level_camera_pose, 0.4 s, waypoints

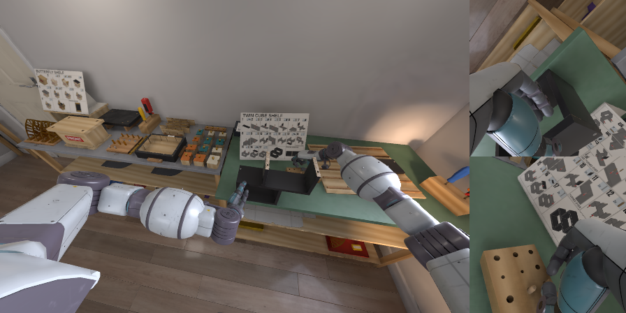R 392 720 619, -3 100 4, -66 -5 75, 3, tips 24 41 133, 27 75 135, 8 54 93. L 38 617 407, 40 0 92, 0 -100 0, 38, tips 21 -29 153, 30 -87 155, 6 -88 154. Base. Camera 756, 0 71 71, 100 0 0
R598680405497600504434495575003t500500500i500500500m500500500 L510654352540500592500400500038t500500500i500500500m500500500 B500500500

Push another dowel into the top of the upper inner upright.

R598682405497600504433495574003i499500500 L515654363540500592500400500038t500501499i500499500
